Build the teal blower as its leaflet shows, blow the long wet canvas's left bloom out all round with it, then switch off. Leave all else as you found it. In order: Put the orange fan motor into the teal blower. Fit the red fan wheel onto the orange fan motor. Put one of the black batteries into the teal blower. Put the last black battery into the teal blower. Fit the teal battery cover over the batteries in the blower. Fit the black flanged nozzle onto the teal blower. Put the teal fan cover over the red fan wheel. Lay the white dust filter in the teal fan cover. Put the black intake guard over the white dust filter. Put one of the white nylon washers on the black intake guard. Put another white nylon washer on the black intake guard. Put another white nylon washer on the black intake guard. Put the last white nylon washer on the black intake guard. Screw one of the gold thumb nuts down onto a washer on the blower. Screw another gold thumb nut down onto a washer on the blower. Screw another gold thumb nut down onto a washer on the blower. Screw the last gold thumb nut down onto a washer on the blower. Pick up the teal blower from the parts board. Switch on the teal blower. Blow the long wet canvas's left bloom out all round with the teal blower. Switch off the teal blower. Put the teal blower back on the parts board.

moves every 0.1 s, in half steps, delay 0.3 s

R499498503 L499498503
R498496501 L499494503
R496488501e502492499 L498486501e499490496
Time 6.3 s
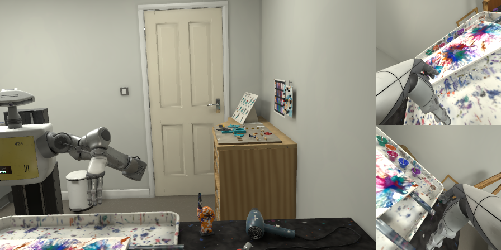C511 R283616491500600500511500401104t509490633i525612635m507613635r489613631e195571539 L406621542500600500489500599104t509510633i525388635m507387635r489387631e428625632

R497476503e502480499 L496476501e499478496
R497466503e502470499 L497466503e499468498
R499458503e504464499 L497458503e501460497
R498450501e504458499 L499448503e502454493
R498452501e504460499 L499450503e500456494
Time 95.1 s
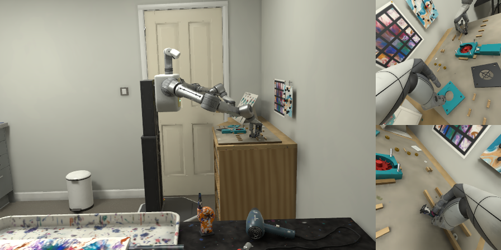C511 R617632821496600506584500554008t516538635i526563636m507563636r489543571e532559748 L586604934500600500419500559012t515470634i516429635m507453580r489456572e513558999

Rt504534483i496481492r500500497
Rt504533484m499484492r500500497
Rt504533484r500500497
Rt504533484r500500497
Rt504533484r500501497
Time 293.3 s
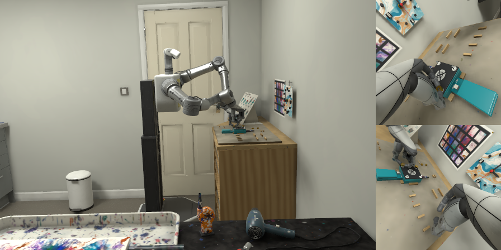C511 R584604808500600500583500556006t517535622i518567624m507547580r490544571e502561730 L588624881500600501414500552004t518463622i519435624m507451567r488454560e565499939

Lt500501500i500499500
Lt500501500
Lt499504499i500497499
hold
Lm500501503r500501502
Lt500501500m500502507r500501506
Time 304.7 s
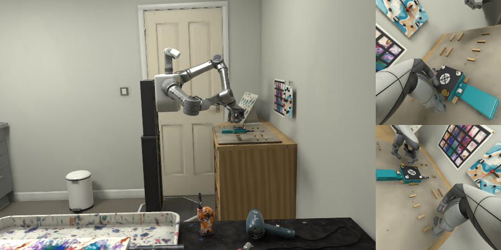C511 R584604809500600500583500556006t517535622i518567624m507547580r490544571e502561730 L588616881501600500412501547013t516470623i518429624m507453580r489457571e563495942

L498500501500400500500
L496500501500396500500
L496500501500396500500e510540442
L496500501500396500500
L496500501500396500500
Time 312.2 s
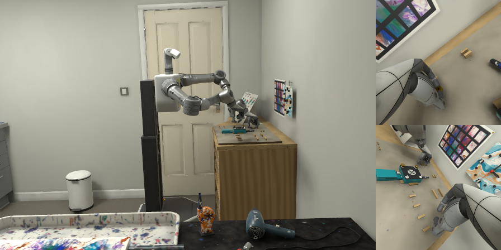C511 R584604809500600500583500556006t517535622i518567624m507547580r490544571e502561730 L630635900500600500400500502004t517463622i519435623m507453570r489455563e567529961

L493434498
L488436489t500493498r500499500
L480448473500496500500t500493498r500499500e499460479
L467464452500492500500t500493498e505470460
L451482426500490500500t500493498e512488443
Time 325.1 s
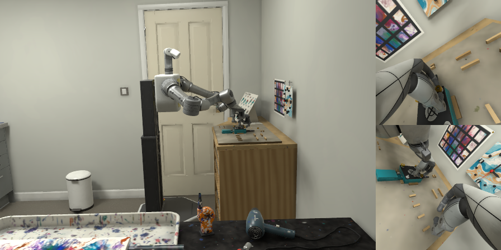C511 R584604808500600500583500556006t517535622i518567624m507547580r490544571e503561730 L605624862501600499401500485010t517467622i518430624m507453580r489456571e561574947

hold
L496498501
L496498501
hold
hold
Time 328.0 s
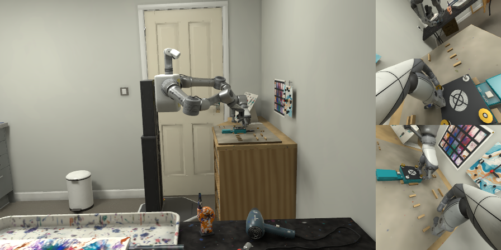C511 R583604809500600500583500556006t517535622i518567624m507547580r490544571e502561730 L606624862502600501491499600001t518460622i518432623m507453569r489455561e567542960

L496498495503608501500
L494498496503610501500
L493498498504608501500e497488336
L493498498504608501500
L491496499504610501500
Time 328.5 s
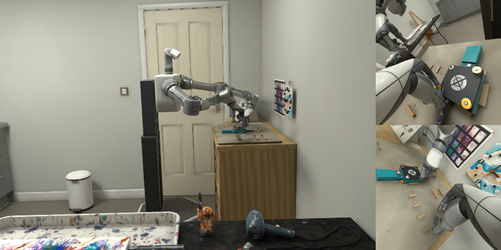C511 R584604809500600500583500556006t517535622i518567624m507547580r490544571e502561730 L607624862502600499569499573002t518460622i518433623m507452568r489453560e568554940

L489496499506610500500
L490498501506610498500e465498398
L491496503506610498500e483494455
L491496505505604496500e502488495
L489498506504594499500
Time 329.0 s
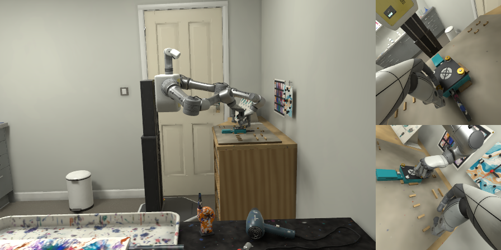C511 R584604809500600500583500556006t517535622i518567624m507547580r490544571e502561730 L607624860500600498598499479002t518460622i518432623m507452568r489453560e564552902

L487498506504572499500e507512527
L491496505503536497500e502524518
hold
hold
hold
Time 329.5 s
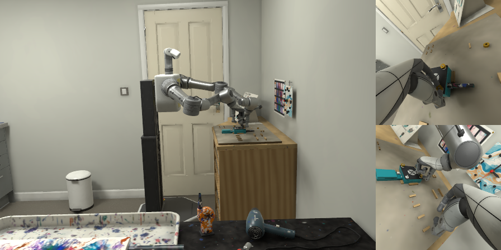C511 R584604809500600500583500556006t517535622i518567624m507547580r490544571e503561730 L605624861501600499545499411002t518460622i518433623m507452568r489453560e564550904

L497496503500500500500
hold
Lt501491497i501506498
hold
Lt501494498i501504499
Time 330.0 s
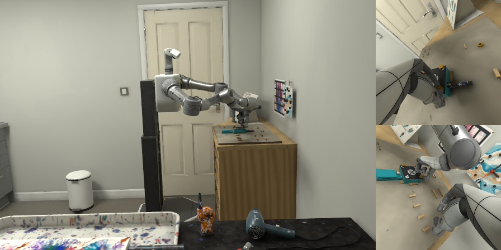C511 R584604809500600500583500556006t517535622i518567624m507547580r490544571e502561730 L605624861500600499541499409002t518460622i518432623m507452568r489453560e565552905

L495498504t500499500i500501500
Lt500501500i500500499
Lt500501500
Lt500501500i500499500
Li500499500
Lt499503499i499496500
hold
Li500498500
Lt499504500i500501500m500501505r500502504
L497498503500486500500i500502500m500502508r500501505e494498483
L497498503499446498500i500503500m500501509r500501506
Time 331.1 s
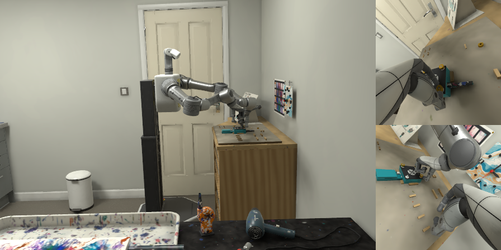C511 R584604809500600500583500556006t517535622i518567624m507547580r490544571e503561730 L605624861501600500541499409008t517464622i518428623m507452568r489453560e564552905

L499496503499410498500m500500507r500501506
L499498503498396501500e487506467
L499500504498394501500r500502504
L498496507498396501500m499500502
L496498508497394499500e528506588
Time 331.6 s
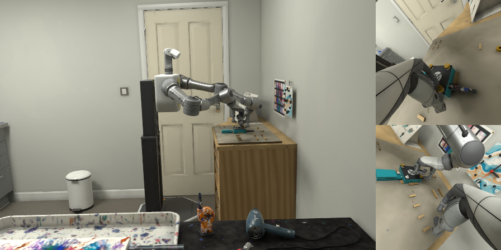C511 R584604809500600500583500556006t517535622i518567624m507547580r490544571e503561730 L605624861502600500572499431010t517468622i518430623m507453577r489455567e563553901

L499496509497394499500
L499496509496394499500
L498496507494394500500e509512638
L496496506496394499500
L496496506496394499500
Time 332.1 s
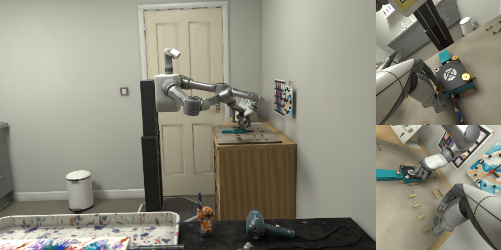C511 R584604809500600500583500556006t517535622i518567624m507547580r490544571e503561730 L606624861502600502597498524010t517468622i518431623m506453580r489457571e567554918

L496498506495398498500e486490613
L494500506495406498500
L494498506495414498500
L491500505496418499500e481518555
L490500501496420499500e474556543
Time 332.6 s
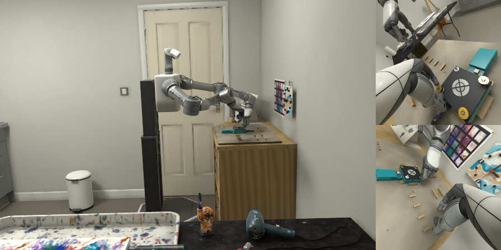C511 R584604809500600500583500556006t517535622i518567624m507547580r490544571e502561730 L607624862501600502532498595010t517468622i518431623m506453580r489457571e567554953

L490500501497416497500e472578524
L490498501499406496500
L492498501499398496500
L494498500499394496500
L493498498499394496500
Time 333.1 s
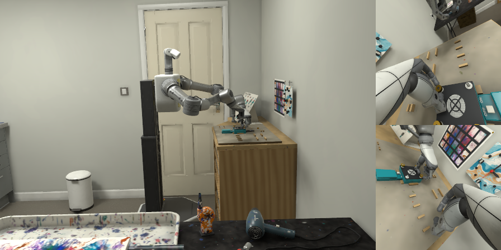C511 R584604809500600500583500556006t517535622i518567624m507547580r490544571e502561730 L606624863500600501446499584010t517468622i518430624m506453580r489457571e560565966

L493496498501394496500e495554411
L493496498501404496500
L492496501501442497500
hold
hold
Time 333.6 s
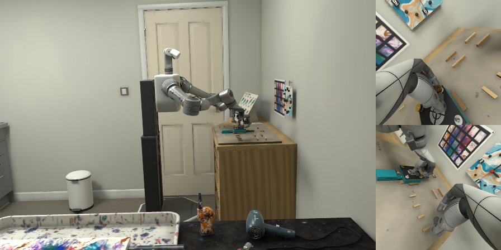C511 R584604809500600500583500556006t517535622i518567624m507547580r490544571e502561730 L605624862500600499401500510010t517468622i518430624m506453580r489457571e557581952

L496498501
Lt500498500i500501500
Lt501495500i500501500
Li500501500
Lt501495500
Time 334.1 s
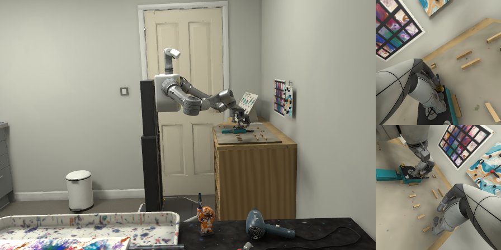C511 R584604809500600500583500556006t517535622i518567624m507547580r490544571e503561730 L605624862501600499401501485010t517468622i518430624m506453580r489457571e557584945

Lt501495500
Lt501495500i500501499
Lt501495500
Lt500499499i500503499
Lt500497498i501506498m500500498r500500499
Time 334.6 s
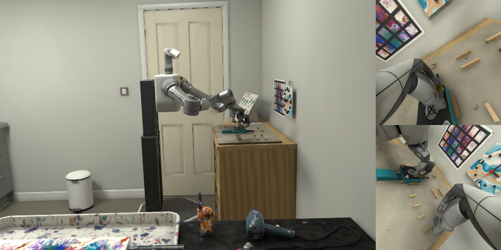C511 R584604809500600500583500556006t517535622i518567624m507547580r490544571e502561730 L605624862501600500401501485004t518462622i518430624m506453580r489457571e557584945

L499498503t500494497i501509497m500500496r500500497
L499498503500510500500t500493498
L499498503502550499500t500493498i501508497m500500497r500500497e508474548
L499498503502588499500t500493498m500500497r500500497
L499498504500606500500t500493497m500500497r500500497
L501498502499610503500t500493497m500500497r500499497e507436576
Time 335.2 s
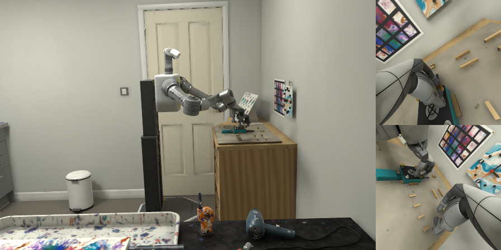C511 R584604809500600500583500556006t517535622i518567624m507547580r490544571e503561730 L605624862501600501400501501002t518460622i518431623m506453576r489457568e557582949

L501498502499610503500t500493497m500500497r500499497
L498498501499606503500
L498498501498596501500t500493498m501500497r500499497
L500498500498588501500
L500498500500582500500t500494498m500499497r500499498
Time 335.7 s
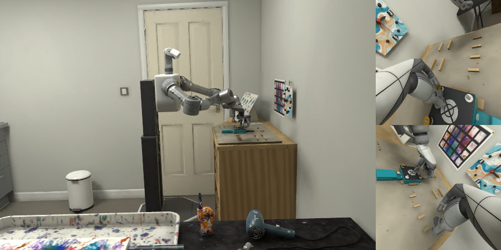C511 R584604809500600500583500556006t517535622i518567624m507547580r490544571e502561730 L605624863501600502439499579001t518459621i518431623m506453572r489456564e559568965

L499496498500582500500e518492447
L497496499501584502500t500493498r500498499
L497498499501594504500
L495498498503604501500
L492498496503608501500
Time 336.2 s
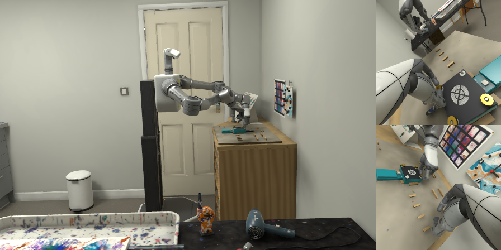C511 R583604809500600500583500556006t517535622i518567624m507547580r490544571e502561730 L606624862503600500516499599002t518460622i518432623m507452568r489455561e566551959

L493498498504610501500
L493498498504610501500e491490336
L491498499506610500500
L490498501506610500500
L490498501506608500500
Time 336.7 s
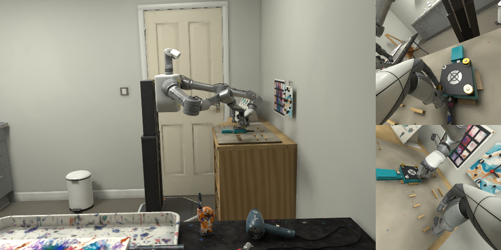C511 R584604809500600500583500556006t517535622i518567624m507547580r490544571e502561730 L607624861502600498591499541002t518460622i518432623m507452568r489453560e568555931

L488498502506608498500e478492423
L489498504506610498500e491478467
L489498506506610498500e503470497
L490498508506594498500e508494516
L492498509504554499500e504514518
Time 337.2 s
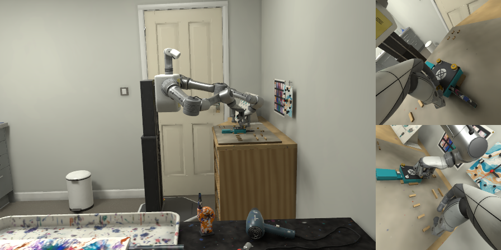C511 R584604809500600500583500556006t517535622i518567624m507547580r490544571e503561730 L606624860501600498583498444002t518460622i518432623m507452568r489453560e563552901

Lt501492497i501505498m500499500
hold
hold
L497498503500500500500
hold
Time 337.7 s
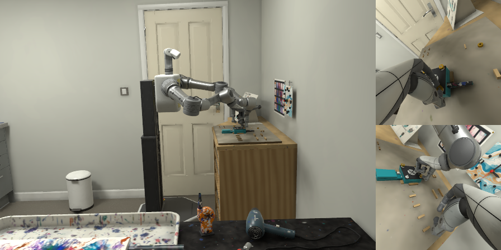C511 R584604809500600500583500556006t517535622i518567624m507547580r490544571e503561730 L605624861501600499541499409002t518460622i518433623m507452568r489453560e565549905

hold
hold
L497498503500500500500
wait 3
Lt500494498i500504499
Lt500498500i500501500
Lt500501500i500499500
hold
Lt500501499
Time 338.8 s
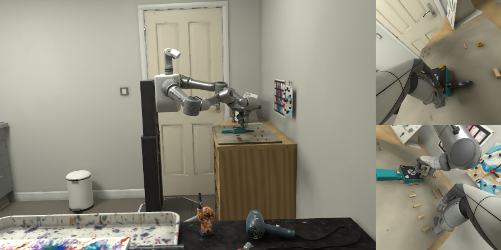C511 R584604809500600500583500556006t517535622i518567624m507547580r490544571e503561730 L605624861500600499541499409004t518461622i518431623m507451568r489453560e565550904

Li500499500
Lt500502500i500497500
hold
L497498503499492498500i500499500
L497498503501454497500t500503500i500501500m500501504r500502504e489494468
L498498505501416497500t499504500m500502508r500501505
L499496503499398498500i500502500r500501506
L499498504496394501500m500500506r500501506
L498500507496394501500t500501500m500500504e510500528
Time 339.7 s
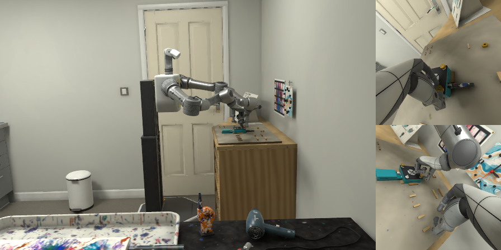C511 R584604809500600500583500556006t517535622i518567624m507547580r490544571e503561730 L605624861501600500554499416008t517464622i518429623m507451569r489453561e564549903

L498498507498394501500r500502504
L498496507497394499500m500500502
L498496507496394499500m500500502r500501502
L497496510494394500500
L496496508494394500500
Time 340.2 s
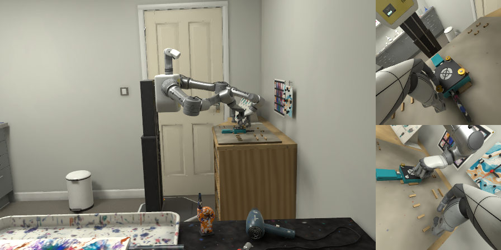C511 R584604809500600500583500556006t517535622i518567624m507547580r490544571e503561730 L606624861502600501600498499009t517467622i518431623m507453578r489456569e566550909

L496496506496394499500e496488624
L496498506495396498500
L495498504495410498500e490462582
L495498504495426498500
L495498504497432497500
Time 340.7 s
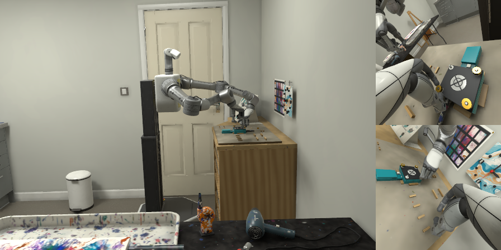C511 R584604809500600500583500556006t517535622i518567624m507547580r490544571e502561730 L606624862501600502554498584009t517467622i518430623m507453580r489457571e569549945

L491500505497436499500e492486532
L488498502496438499500e483552544
L490500501495440498500e476600542
L493500504497430497500e474608528
L494498502499410496500
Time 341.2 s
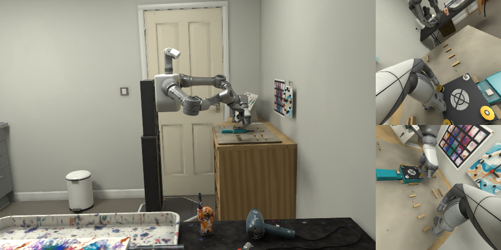C511 R584604808500600500583500556006t517535622i518567624m507547580r490544571e502561730 L606624863501600502477498597009t517467622i518430623m507453580r489457571e566543962

L492498501499398496500
L493498498499394496500i500501500e491576450
L493498498499394496500
L493496498499394498500e505542410
L494496500501418497500e507520422
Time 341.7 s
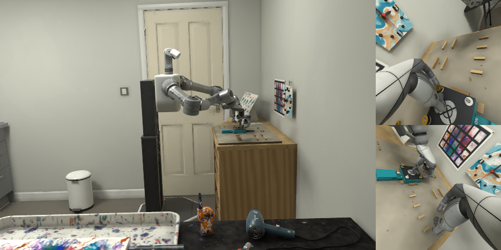C511 R584604809500600500583500556006t517535622i518567624m507547580r490544571e502561730 L605624863500600500419500559010t517467622i518430623m507453580r489457571e561565964

L494494500503460497500
L494496502
hold
hold
hold
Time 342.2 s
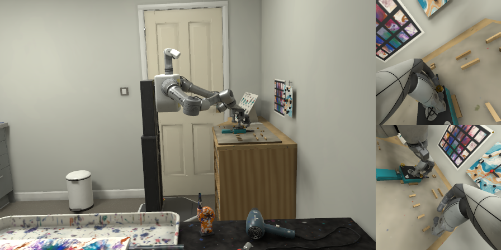C511 R584604808500600500583500556006t517535622i518567624m507547580r490544571e503561730 L605624862501600499401501485009t517467622i518430624m507453580r489457571e561574947

Lt500499500
Lt501496500i499500500
hold
Lt501496500
Lt501496501i500501500
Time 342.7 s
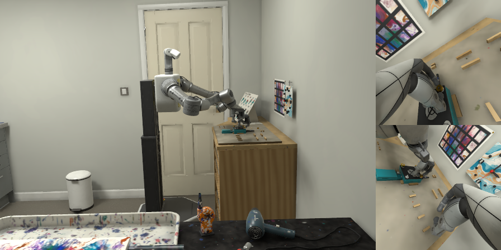C511 R584604809500600500583500556006t517535622i518567624m507547580r490544571e502561730 L605624862501600500401501485009t517467622i518430624m507453580r489457571e561574947

Lt501496501
Lt501495500
Lt500499500
Lt500497498i501504498m500500499r500500499
Lt500494497i501507497m500500497r500500497
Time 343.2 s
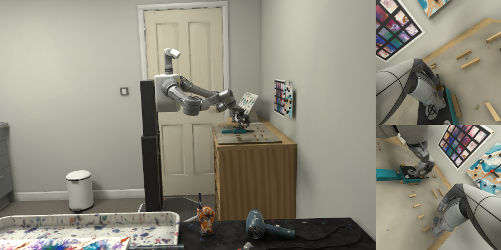C511 R584604809500600500583500556006t517535622i518567624m507547580r490544571e502561730 L605624862502600500401502485003t518461623i518430624m507453580r489457571e561574947

L499500503500506500500t500494498m500500496
L501498502500544500500t500494498r500500497
L501498504500586500500t500495498m500500497r500500497e502458575
L499498504500606500500t500495499i501505499m500500497r500500497
L499498504500610500500t500495498m500500497r500500497
L499500503501610502500t500494498i501507498m500500497r500499497e508422548
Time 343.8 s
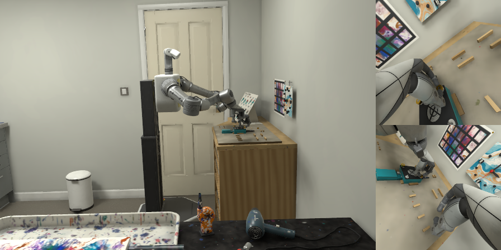C511 R584604809500600500583500556006t517535622i518567624m507547580r490544571e503561730 L605624862501600500400501508001t518460622i518431623m507453576r489457568e561573950

L498500501501608502500t500494498i501508497m500500497r500499497
L500498500498590501500t500494499i501509497m500500497r500499497
L501496502498574501500t500495499m500500497
L501496502501566502500t500494498m500499498r500499498
L503496501500566500500t500494498m500499498e512496462
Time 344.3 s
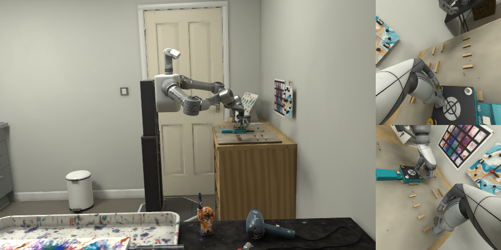C511 R584604809500600500583500556006t517535622i518567624m507547580r490544571e502561730 L605624863502600502453499588000t518458621i518431624m507453571r489456563e564553965

L499496498500572500500e501564472
L496498499501576502500t500494498m500499499r500498499
L496498501503586503500
L496498499503600501500
L494498496503608501500
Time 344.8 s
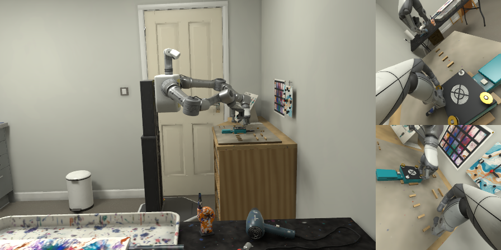C511 R584604809500600500583500556006t517535622i518567624m507547580r490544571e502561730 L606624862503600500517499599001t518459622i518432624m507452568r489455561e567545958

L495498498504610501500
L493498498504610501500e495490335
L492498501504610501500
L490496501506610500500
L490498501508610499500e461500372
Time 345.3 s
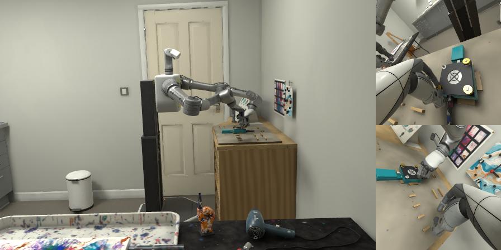C511 R584604809500600500583500556006t517535622i518567624m507547580r490544571e502561730 L607624861503600498590498543002t518460622i518432624m507451568r489453560e569553931

L491496503508610497500e474498416
L489496506506608498500e490496463
L489496506506608498500e502480493
L489498506506598498500e506498517
L491498505504560499500e502528518
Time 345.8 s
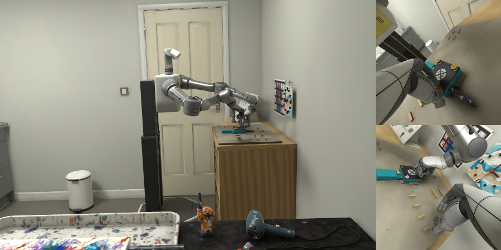C511 R584604808500600500583500556006t517535622i518567624m507547580r490544571e503561730 L606624861502600498584498445002t518460622i518433624m507451568r489453560e564551901

L493498504502522499500e497530503
hold
hold
L497498503500500500500
hold
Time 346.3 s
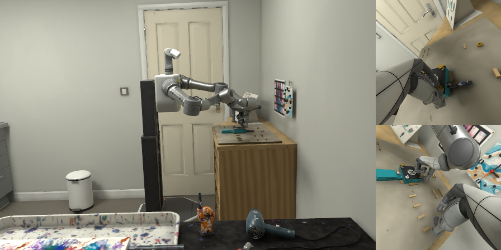C511 R584604809500600500583500556006t517535622i518567624m507547580r490544571e503561730 L605624861501600499540499408002t518460622i518433624m507451568r489453560e565552905

hold
hold
hold
L497498503500500500500
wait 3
Lt500495498i500504498
Lt500499500i500501500
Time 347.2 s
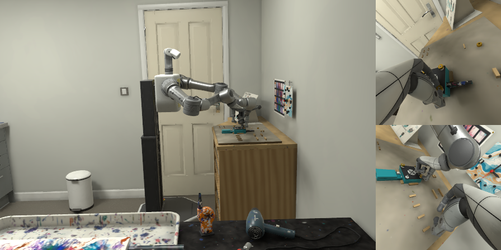C511 R584604809500600500583500556006t517535622i518567624m507547580r490544571e503561730 L605624861501600499540499408003t518460622i518432624m507451568r489453560e565552905

Lt500501500i500499500
hold
Lt500501500i500499500
Lt500501500
Lt500503500i500497500
Lt500503500
Lm500500501
Lt500504500i500501500m500501506r500502505
L497498503502484499500m500502508r500503507e493494479
L497498503502442499500i500502500m500502508r500502508e488480458
L497496503499410498500m500500506r500501506
L499494503497398499500m500499504r500501504e489502474
